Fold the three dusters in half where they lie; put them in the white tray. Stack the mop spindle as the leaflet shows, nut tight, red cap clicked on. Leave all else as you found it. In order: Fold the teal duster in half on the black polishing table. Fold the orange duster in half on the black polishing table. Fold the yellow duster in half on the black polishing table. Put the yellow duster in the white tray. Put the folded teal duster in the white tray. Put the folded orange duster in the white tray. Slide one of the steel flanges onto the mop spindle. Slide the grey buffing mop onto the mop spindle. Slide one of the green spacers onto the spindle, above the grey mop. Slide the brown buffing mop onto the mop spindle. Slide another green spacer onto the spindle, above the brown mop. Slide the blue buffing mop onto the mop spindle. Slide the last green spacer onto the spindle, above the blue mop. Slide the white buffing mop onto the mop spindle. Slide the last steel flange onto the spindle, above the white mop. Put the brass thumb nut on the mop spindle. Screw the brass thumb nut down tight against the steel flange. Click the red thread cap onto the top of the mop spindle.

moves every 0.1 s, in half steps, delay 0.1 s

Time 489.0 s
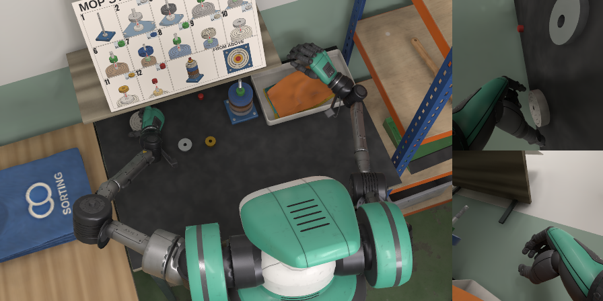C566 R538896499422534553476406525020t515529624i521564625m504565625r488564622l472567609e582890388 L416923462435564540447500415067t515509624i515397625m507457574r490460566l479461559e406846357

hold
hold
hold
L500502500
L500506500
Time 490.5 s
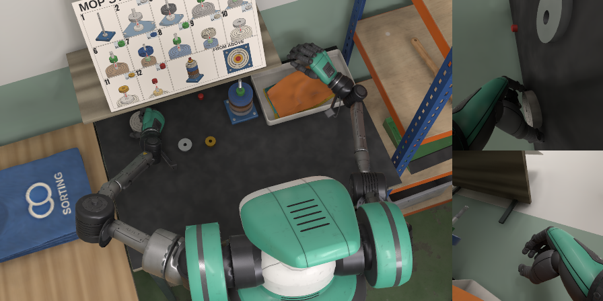C566 R538896499422534553477406525020t515529624i521564625m504565625r488564622l472567609e582890388 L416926463435564541446500416053t515499625i515406626m507457574r490460566l479461559e406847358

Lt500496500i500505500m500500499r500500499l500500499
Lt500487500i500513500m500500497r500500497l501499498
Lt501481499i501519499l501499497
Lm500500497r500500497
Lt500482499i501517499m500500497r500500497l500500498
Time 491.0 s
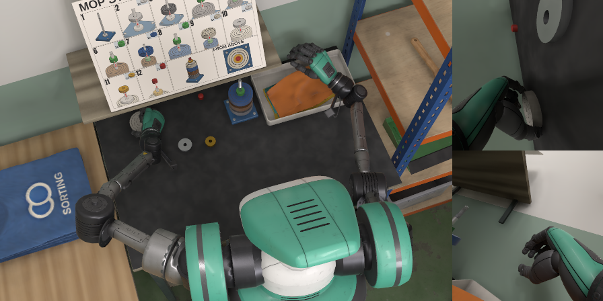C566 R538896499422534553476406525020t515529624i521564625m504565625r488564622l472567609e582890388 L416926463435564541446500416046t515495625i515412625m507457571r490460563l479460557e406847358

Lm500500497r500500497l500500498
Lm500500497r500500497l500500498
Lt501482499m500500497r500500497l500499498
hold
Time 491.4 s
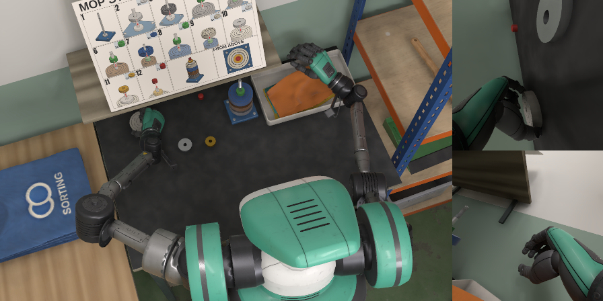C566 R538896499422534553477406525020t515529624i521564625m504565625r488564622l472567609e582890388 L416926463435564541446500416046t515495625i515412625m507457567r490460560l479460554e406847358

Lt501483500i501516500m500500497r500499498l500499498
hold
Lt501484500i501515500m500499498l500499498
Lt501483499i501517499r499499499
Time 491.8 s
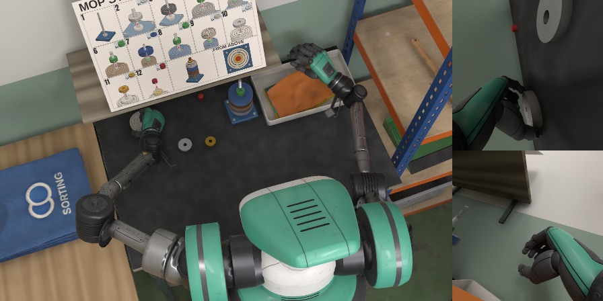C566 R538896499422534553477406525020t515529624i521564625m504565625r488564622l472567609e582890388 L416926463435564541446500416046t515495625i516412625m507456564r490459557l478458551e406847358

Li501518499m500499499
Lt501482499m500499499r499499499
L500490500r500498499
L501474498t501482499i501516499
L501462496
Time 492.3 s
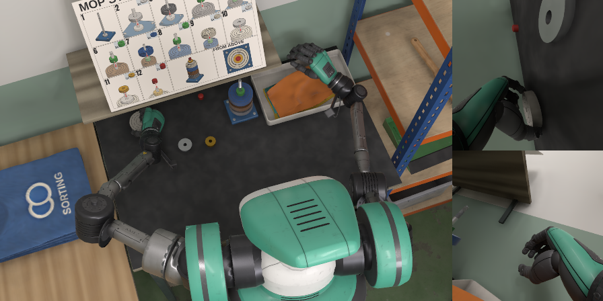C566 R538896499422534553476406525020t515529624i521564625m504565625r488564622l472567609e582890388 L416924463435564541446500416046t515495625i516412625m507455563r490457556l478458551e406846357

L499458496
L503460495t501485500i500515500
L508464494t501487500i500514500
L514468493500502500500t500488500i500512500
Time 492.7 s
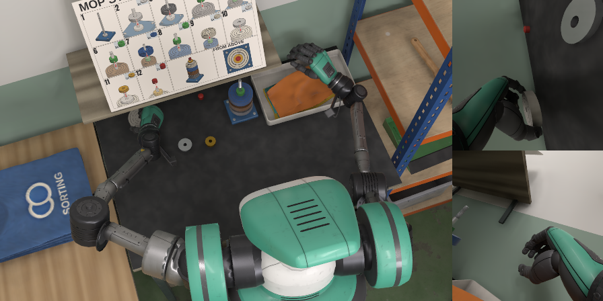C566 R538896499422534553477406525020t515529624i521564625m504565625r488564622l472567609e582890389 L417916461435564541447500416047t515495625i515412625m507455563r490457556l478458551e404843354

L520466493502504501500t501487500i501513500
L529468491500504500500t500485500i501515500
L536468489500504500500e497484495
L544468489500506500500
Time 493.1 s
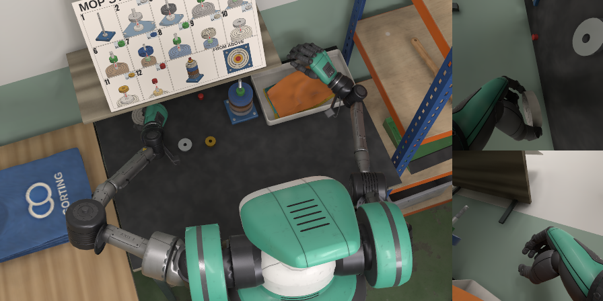C566 R538896499422534553477406525020t515529624i521564625m504565625r488564622l472567609e582890389 L423909460437564543444500417047t515495625i515412625m507455563r490457556l478458551e403841352

L551470489500508500500t501483499i501516500
L555470488500508500500t501482499i501517500
L559472487500508500500
L561472487500510500500i501518499
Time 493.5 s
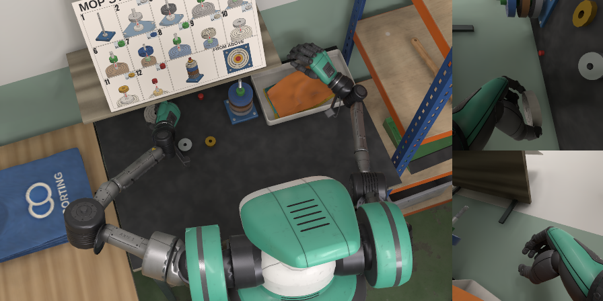C566 R538896499422534553477406525020t515529624i521564625m504565625r488564622l472567609e582890389 L434903457439564547439500421046t515494625i515411626m507455563r490457556l478458551e403839352

L565472490500510500500
L564472492500508500500e507486519
L560472491500508500500e511484522
L558470493500508500500t500484500i501516500
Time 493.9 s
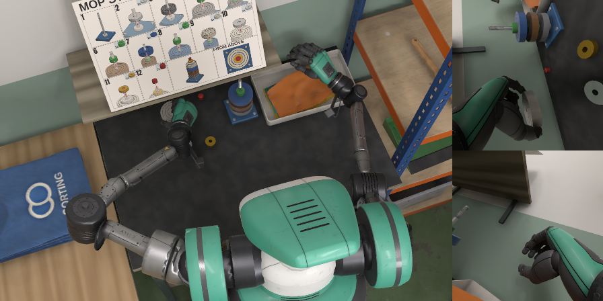C566 R538896499422534553476406525020t515529624i521564625m504565625r488564622l472567609e582890388 L448897456442564551434500425046t515495625i515412625m507455563r490457556l478458551e404836355

L557468495500508500500t500485500i501515500
L557468496500508500500i501514500
L557470496500508500500t501483499i501516499
L557470496498508499500t501482499i501517499
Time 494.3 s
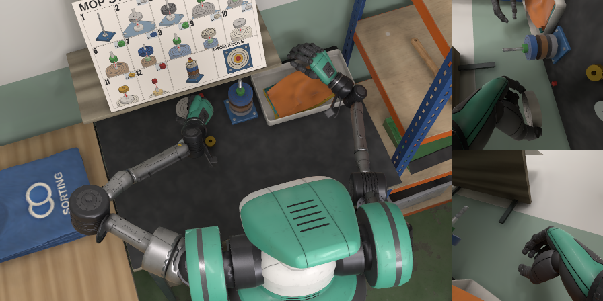C566 R538896499422534553477406525020t515529624i521564625m504565625r488564622l472567609e582889389 L460890455445564554430500429047t515495625i516412625m507455563r490457556l478458551e407834360

L557470496500508500500
L556470498500506500500t501483500e521482530
L556472500500506500500t501485500i501515500e521482530
L555474502500506500500i500514500e523484531
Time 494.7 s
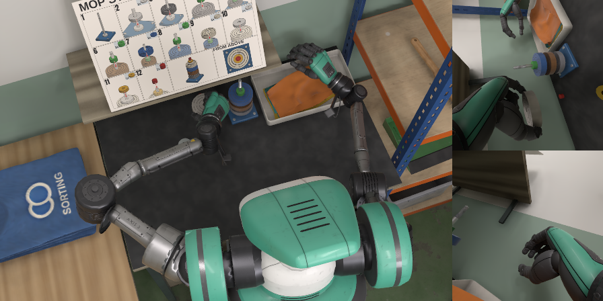C566 R538896499422534553477406525020t515529624i521564625m504565625r488564622l472567609e582889389 L472884455448564557426500432047t515495625i516412625m507455563r490457556l478458551e411831366

L553478504500506500500e521486528
L548480507500506500500t501483500i501516500e527486530
L545482510500506500500t501482499i501517500
L543482518501506498500
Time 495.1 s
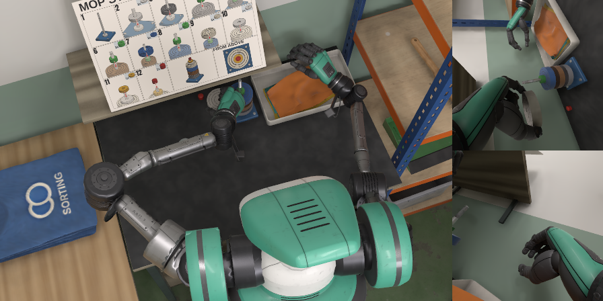C566 R538896499423534553476406525020t515529624i521564625m504565625r488564622l472567609e582889389 L483880456450564559423500436046t515495625i515411626m507455563r490457556l478458551e416828373

L538484527501506498500i501518499
L532488533500504500500
L529490539500504500500
L524494542
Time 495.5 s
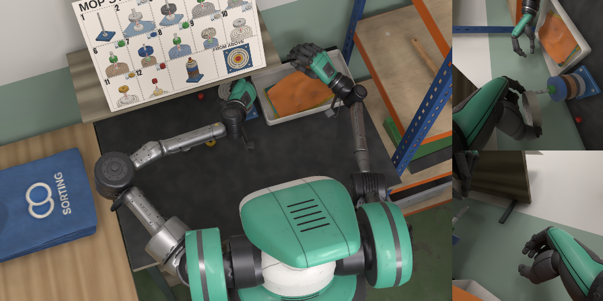C566 R538896499423534553477406525020t515529624i521564625m504565625r488564622l472567609e582889389 L491877463453564560421500438046t515495625i515412625m507455563r490457556l478458551e422827378

L521498539
L519502538t501483500i501516500
L515504537
L509504527
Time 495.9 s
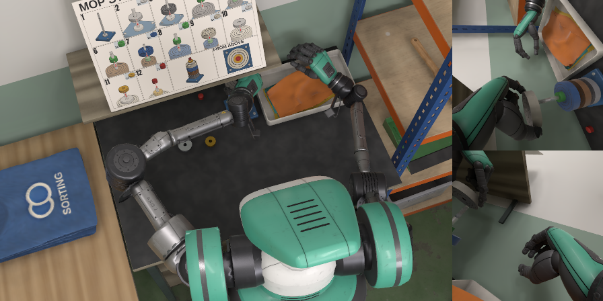C566 R538896499423534553476406525020t515529624i521564625m504565625r488564622l472567609e582889389 L494878472453564560421500438046t515495625i515412626m507455563r490457556l478458551e428828383

L505502512e511498507
Lt500483499i501518499e502494501
hold
hold
